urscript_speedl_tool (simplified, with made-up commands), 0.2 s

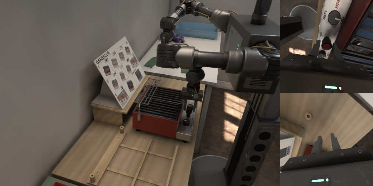R 184 667 1423, 0 100 0, 92 0 40, 29. L 289 737 1007, 0 100 0, -96 0 27, 39. Base. Camera 859, 1 53 85, 100 -2 0

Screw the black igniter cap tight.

right: speedl(in_tool([0.000, 0.000, 0.000, 0.00, 0.00, 0.00]), a=5)
right: rq_move(189)
left: speedl(in_tool([0.000, -0.002, 0.000, 0.00, 0.00, -0.02]), a=5)
left: rq_move(191)
set_base([0.000, 0.000, 0.00])
